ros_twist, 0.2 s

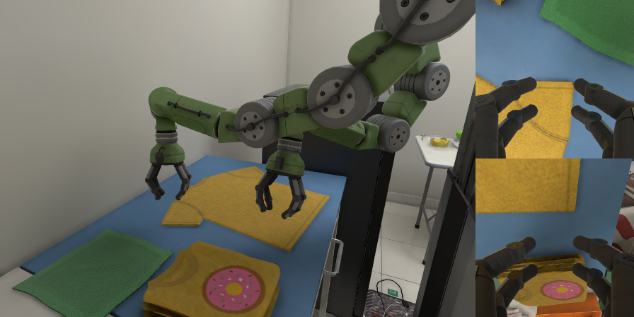R 339 101 118, 5 34 -94, -99 14 0, 42, tips 18 -29 147, 18 29 147, -18 29 147, -18 -29 147. L 651 139 115, -5 13 -99, 92 40 0, 42, tips 18 29 147, 18 -29 147, -18 -29 147, -18 29 147. Base. Camera 161 702 488, 41 -84 -35, -90 -43 -1

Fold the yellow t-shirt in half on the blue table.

right_twist: {linear: {x: -0.001, y: -0.001, z: -0.055}, angular: {x: 0.00, y: 0.00, z: 0.00}}
right_gripper: {position: 0.042}
right_thumb: {thumb_x: 0.000, thumb_y: 0.000, thumb_z: 0.000}
right_index: {index_x: 0.000, index_y: 0.000, index_z: 0.000}
right_middle: {middle_x: 0.000, middle_y: 0.000, middle_z: 0.000}
right_ring: {ring_x: 0.000, ring_y: 0.000, ring_z: 0.000}
left_twist: {linear: {x: 0.000, y: 0.000, z: -0.055}, angular: {x: 0.00, y: 0.00, z: 0.00}}
left_gripper: {position: 0.042}
left_thumb: {thumb_x: 0.000, thumb_y: 0.000, thumb_z: 0.000}
left_index: {index_x: 0.000, index_y: 0.000, index_z: 0.000}
left_middle: {middle_x: 0.000, middle_y: 0.000, middle_z: 0.000}
left_ring: {ring_x: 0.000, ring_y: 0.000, ring_z: 0.000}
cmd_vel: {linear: {x: 0.000, y: 0.000}, angular: {z: 0.00}}
